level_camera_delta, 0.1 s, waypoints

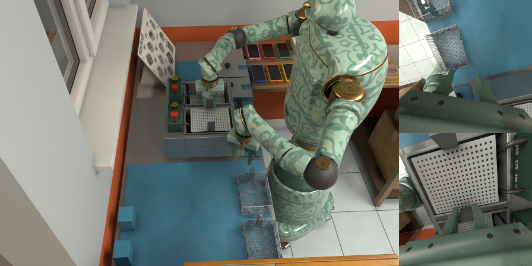R 32 1045 1085, 0 100 0, -100 0 -4, 30. L 145 1030 788, 1 100 0, -88 1 47, 50. Base. Camera 1226, -1 75 66, 100 1 0

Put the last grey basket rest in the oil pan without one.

R499556500500501501490 L499500500 B500500500
